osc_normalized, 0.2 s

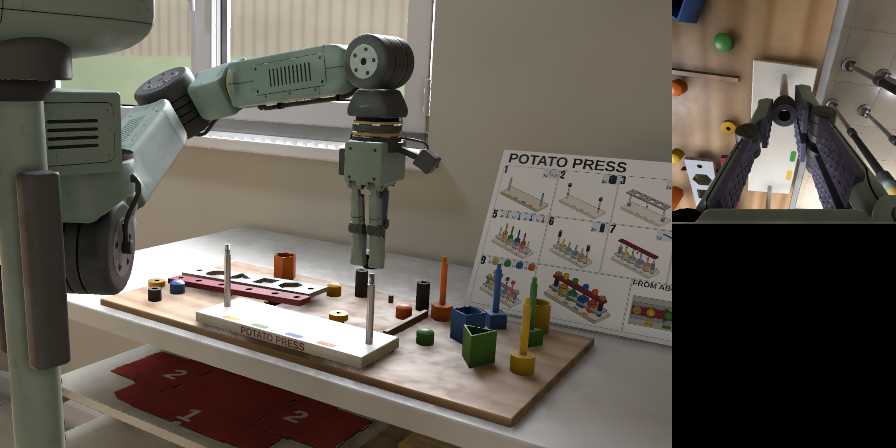R 557 -172 960, 0 0 -100, -97 -23 0, 19. Base. Camera -202 -748 1184, 75 63 -19, 65 -76 3

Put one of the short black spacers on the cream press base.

[0.000, 0.002, -0.007, 0.000, 0.000, 0.000, 0.79, 0.000, 0.000, 0.000]
